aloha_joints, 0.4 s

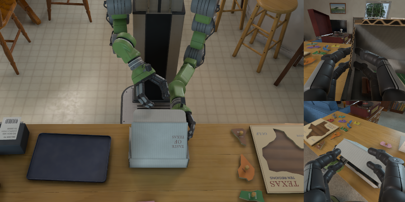R joints -6 -34 96 75 58 -102 101, 552 -35 241, 67 52 -54, 61 -79 -1, 60, tips 18 -38 146, 18 38 146, -18 38 146, -18 -38 146. L joints -24 -21 41 85 -57 -37 163, 638 81 114, 100 9 3, 9 -100 1, 0, tips 18 6 145, 18 -8 146, -18 -10 146, -18 4 144. Torso joints 576. Base. Camera 1335 -118 1216, -62 5 -78, 3 100 4
[-0.424, -0.361, 0.718, 1.487, -1.000, -0.649, 2.838, 0.00, 0.018, 0.006, 0.145, 0.018, -0.008, 0.146, -0.018, -0.010, 0.146, -0.018, 0.004, 0.144, -0.106, -0.595, 1.682, 1.305, 1.017, -1.778, 1.761, 0.48, 0.018, -0.038, 0.146, 0.018, 0.038, 0.146, -0.018, 0.038, 0.146, -0.018, -0.038, 0.146, 0.576, 0.000, 0.000, 0.000]

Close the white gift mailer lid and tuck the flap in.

[-0.424, -0.359, 0.717, 1.479, -0.998, -0.651, 2.831, 0.00, 0.018, 0.004, 0.144, 0.018, 0.011, 0.136, -0.018, -0.001, 0.143, -0.018, -0.012, 0.135, -0.014, -0.284, 1.647, 0.961, 1.377, -1.895, 1.553, 0.48, 0.018, -0.038, 0.146, 0.018, 0.039, 0.146, -0.018, 0.038, 0.147, -0.018, -0.038, 0.146, 0.576, 0.000, 0.000, 0.000]
